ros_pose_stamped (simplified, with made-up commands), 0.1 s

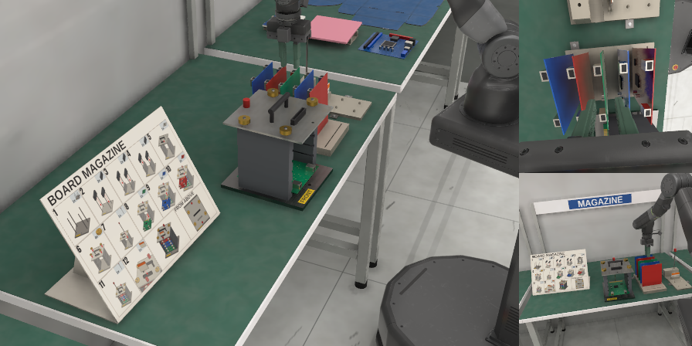R 548 250 1018, -6 -2 -100, -96 -28 6, 26. Base. Camera -606 1736 1906, 54 -63 -55, -76 -65 0
pose: {position: {x: 0.5479, y: 0.2504, z: 1.0177}, orientation: {x: 0.799, y: -0.600, z: -0.018, w: 0.025}}
gripper: {position: 0.0264}
base: {forward: 0.0000, left: 0.0000, turn_left: 0.000}

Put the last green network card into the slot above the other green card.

pose: {position: {x: 0.5479, y: 0.2510, z: 1.0130}, orientation: {x: 0.799, y: -0.600, z: -0.018, w: 0.026}}
